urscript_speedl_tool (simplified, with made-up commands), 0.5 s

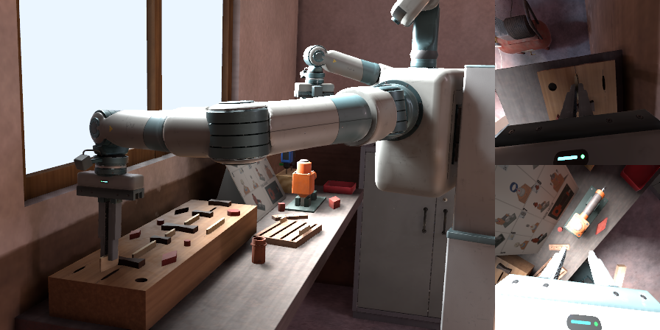R 232 239 2128, 0 100 0, 98 0 19, 56. L -276 398 1212, -2 100 -7, -95 1 30, 6. Base. Camera 528, 0 17 99, 100 -2 0

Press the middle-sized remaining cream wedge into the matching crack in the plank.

right: speedl(in_tool([0.000, 0.000, 0.000, 0.00, 0.00, 0.00]), a=5)
right: rq_move(144)
left: speedl(in_tool([-0.003, -0.001, 0.006, 0.00, 0.00, 0.00]), a=5)
left: rq_move(255)
set_base([0.000, 0.000, 0.000])
